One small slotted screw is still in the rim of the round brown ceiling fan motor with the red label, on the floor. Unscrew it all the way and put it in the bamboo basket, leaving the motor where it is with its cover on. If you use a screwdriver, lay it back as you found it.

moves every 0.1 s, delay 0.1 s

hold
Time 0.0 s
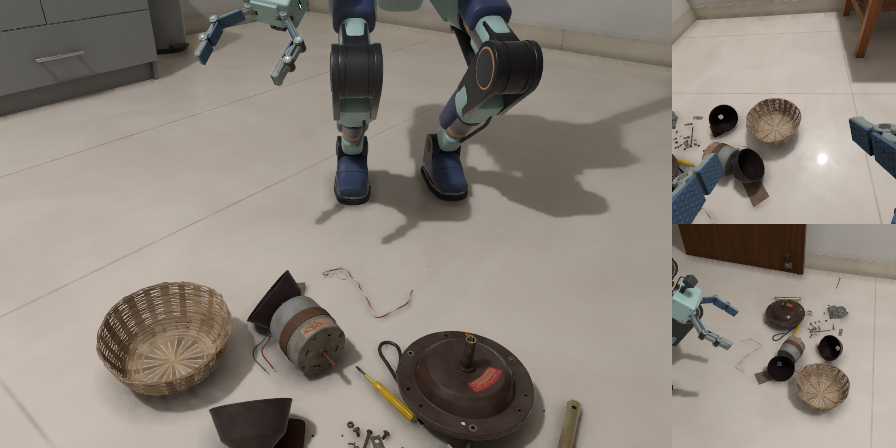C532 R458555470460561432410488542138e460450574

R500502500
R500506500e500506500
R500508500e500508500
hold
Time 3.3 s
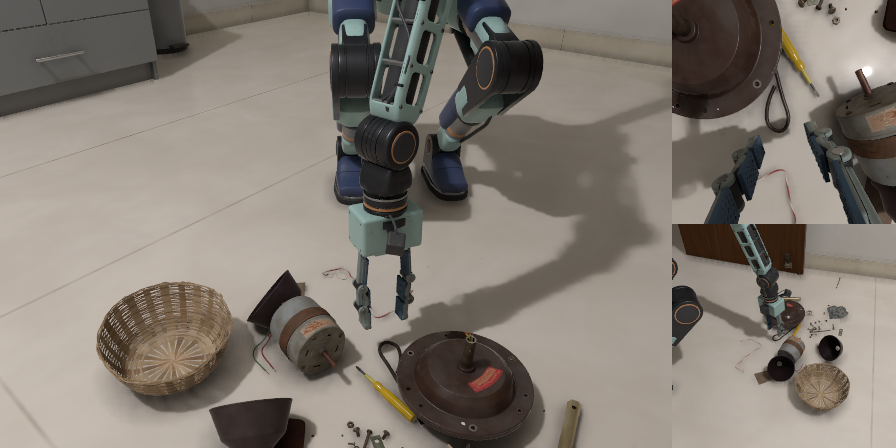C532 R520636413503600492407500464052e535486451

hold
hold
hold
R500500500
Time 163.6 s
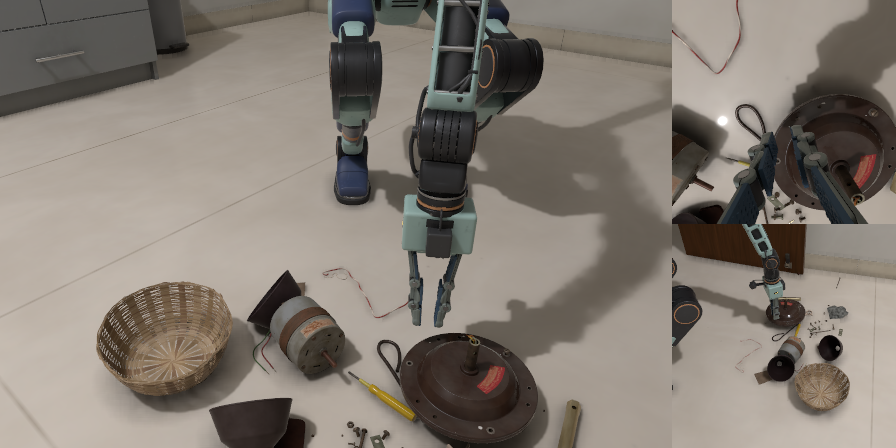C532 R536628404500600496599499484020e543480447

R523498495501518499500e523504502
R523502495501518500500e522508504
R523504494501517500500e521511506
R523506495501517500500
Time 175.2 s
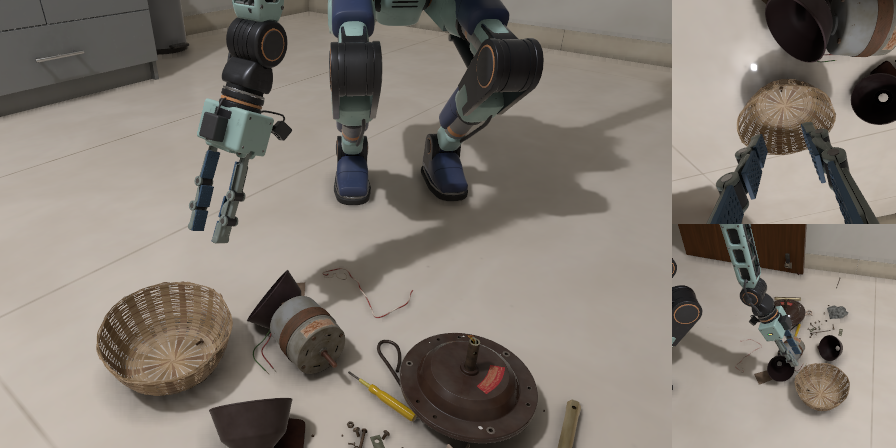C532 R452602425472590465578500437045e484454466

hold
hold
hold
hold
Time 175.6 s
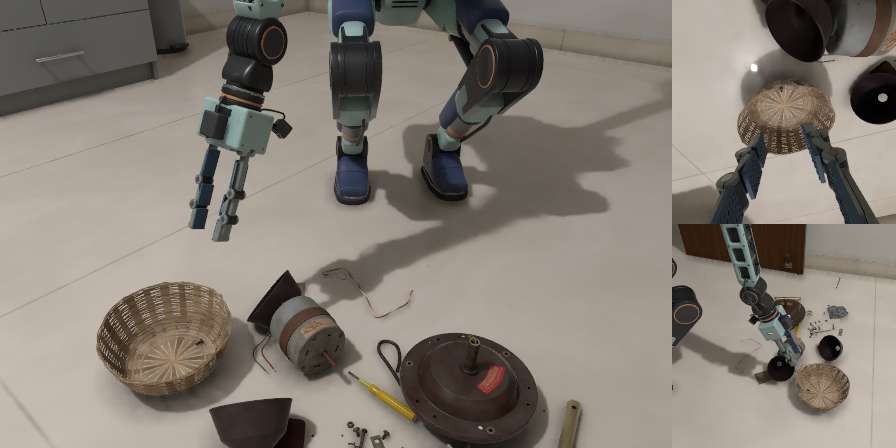C532 R452601425472590466578500437045e484453466

hold
hold
hold
hold
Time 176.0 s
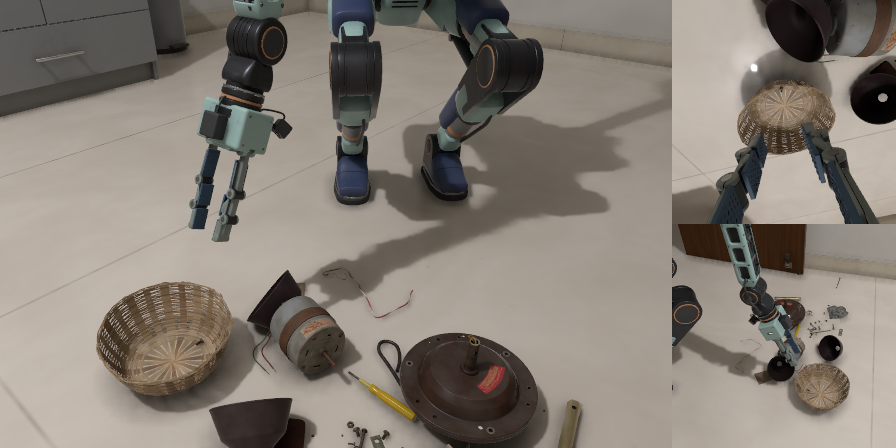C532 R452602425472590466578500437045e484453466

done
